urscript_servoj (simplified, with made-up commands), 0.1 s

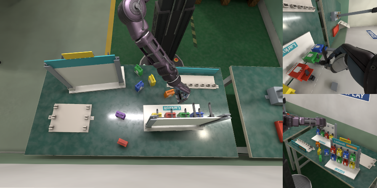R joints 73 47 -115 84 -20 -4 47, 575 -177 227, 64 -12 -76, 18 98 0, 3, tips 12 30 104, 15 52 105, 6 38 53, -9 35 47, -18 35 43. Torso joints 823. Base. Camera 746 -446 920, -33 11 -94, 20 98 4
servoj([1.2714, 0.8205, -2.0040, 1.4708, -0.3411, -0.0711, 0.8235])
rq_move(247)
set_thumb([0.012, 0.030, 0.104])
set_index([0.015, 0.052, 0.105])
set_middle([0.006, 0.038, 0.053])
set_ring([-0.009, 0.035, 0.047])
set_little([-0.018, 0.035, 0.043])
set_torso([0.823])
set_base([0.000, 0.000, 0.0000])

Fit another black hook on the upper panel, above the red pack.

servoj([1.3635, 0.7971, -2.0439, 1.3572, -0.2972, 0.0611, 0.8494])
rq_move(255)
set_thumb([0.017, 0.052, 0.094])
set_index([0.017, 0.029, 0.095])
set_base([0.000, 0.000, 0.0001])
